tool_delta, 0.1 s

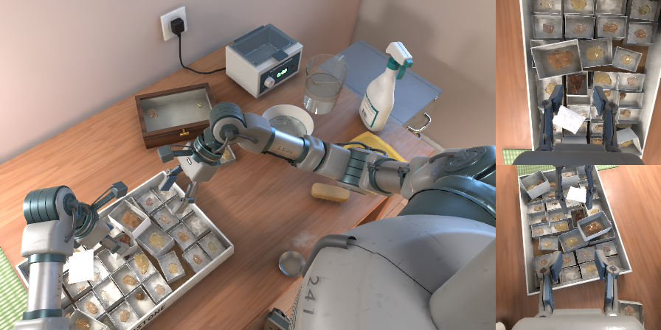R -141 762 452, -55 77 -33, -52 -1 85, 56. L -266 814 375, 22 96 19, 67 -1 -74, 53. Base. Camera 1656, 3 81 58, 100 -3 0

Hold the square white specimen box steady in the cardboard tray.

R500500500 L504499506500484500500 B500500500
